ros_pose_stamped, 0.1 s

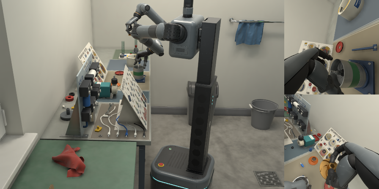R 532 -201 370, -13 12 -98, 71 70 -1, 6, tips 17 29 108, 25 59 109, 6 45 63, -14 43 56. L 460 -178 131, 21 42 -88, -94 33 -7, 67, tips 17 10 123, 29 -102 125, 6 -44 75, -13 -40 66. Base. Camera -447 2035 949, 34 -85 -41, -93 -37 1
right_pose: {position: {x: 0.5318, y: -0.2013, z: 0.3697}, orientation: {x: -0.384, y: -0.919, z: -0.031, w: 0.083}}
right_gripper: {position: 0.0061}
right_thumb: {thumb_x: 0.0174, thumb_y: 0.0294, thumb_z: 0.1077}
right_index: {index_x: 0.0251, index_y: 0.0593, index_z: 0.1094}
right_middle: {middle_x: 0.0056, middle_y: 0.0448, middle_z: 0.0635}
right_ring: {ring_x: -0.0135, ring_y: 0.0426, ring_z: 0.0561}
left_pose: {position: {x: 0.4596, y: -0.1783, z: 0.1310}, orientation: {x: -0.566, y: 0.787, z: 0.112, w: 0.216}}
left_gripper: {position: 0.0669}
left_thumb: {thumb_x: 0.0170, thumb_y: 0.0103, thumb_z: 0.1227}
left_index: {index_x: 0.0287, index_y: -0.1025, index_z: 0.1247}
left_middle: {middle_x: 0.0056, middle_y: -0.0438, middle_z: 0.0746}
left_ring: {ring_x: -0.0131, ring_y: -0.0405, ring_z: 0.0665}
base: {forward: 0.0000, left: 0.0000, turn_left: 0.000}

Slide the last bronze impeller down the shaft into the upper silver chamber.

right_pose: {position: {x: 0.5318, y: -0.2007, z: 0.3699}, orientation: {x: -0.384, y: -0.919, z: -0.030, w: 0.083}}
right_gripper: {position: 0.0000}
right_thumb: {thumb_x: 0.0186, thumb_y: 0.0372, thumb_z: 0.1048}
right_index: {index_x: 0.0240, index_y: 0.0502, index_z: 0.1036}
right_middle: {middle_x: 0.0056, middle_y: 0.0449, middle_z: 0.0638}
right_ring: {ring_x: -0.0135, ring_y: 0.0427, ring_z: 0.0565}
left_pose: {position: {x: 0.4624, y: -0.1622, z: 0.1567}, orientation: {x: -0.569, y: 0.786, z: 0.110, w: 0.214}}
left_thumb: {thumb_x: 0.0171, thumb_y: 0.0104, thumb_z: 0.1230}
left_index: {index_x: 0.0287, index_y: -0.1029, index_z: 0.1246}
left_middle: {middle_x: 0.0056, middle_y: -0.0441, middle_z: 0.0744}
left_ring: {ring_x: -0.0132, ring_y: -0.0401, ring_z: 0.0663}
base: {forward: 0.0001, left: 0.0000, turn_left: 0.000}
